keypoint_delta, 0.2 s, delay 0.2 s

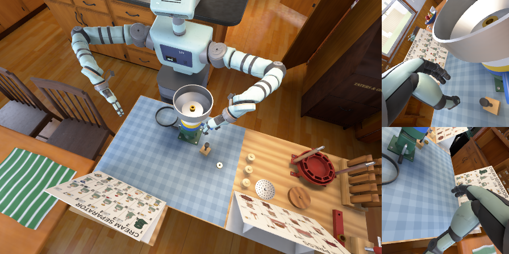R -372 770 527, 0 100 0, 58 0 -82, 81, tips 13 -30 90, 18 108 91, 3 109 93. L 116 681 347, 0 100 0, 93 0 36, 37, tips 13 -15 104, 20 -64 105, 5 -65 105. Base. Camera 970, 3 88 47, 100 -3 0

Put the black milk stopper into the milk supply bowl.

R500500500502500496497500503t500500500i500500501m500500500 L499600500505501501497501498t500502500i500499500m500499500 B500500500
